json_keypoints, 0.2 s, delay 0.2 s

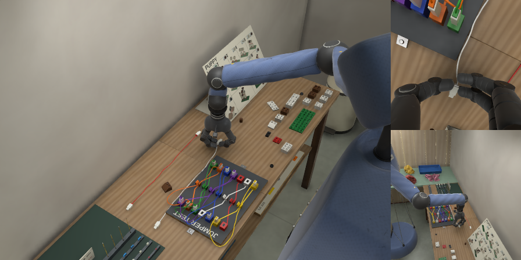R 789 -414 29, 1 -5 -100, 88 48 -2, 5, tips 0 -15 158, 15 11 158, -15 14 161. Base. Camera -80 654 1445, 49 -52 -69, -73 -68 -1
{"arm": {"points": [788.3, -407.2, 149.3, 777.8, -419.6, 29.7, 800.0, -407.4, 29.2], "thumb": [0.0, -15.1, 158.1], "index": [15.2, 11.0, 157.7], "middle": [-15.2, 14.4, 160.5]}, "base": [0.0, 0.0, 0.000]}

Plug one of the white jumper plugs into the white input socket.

{"arm": {"points": [788.7, -406.6, 151.3, 780.5, -417.8, 31.7, 798.0, -408.1, 31.3], "thumb": [0.0, -10.0, 155.1], "index": [15.2, 10.4, 157.4], "middle": [-15.2, 7.8, 157.4]}}
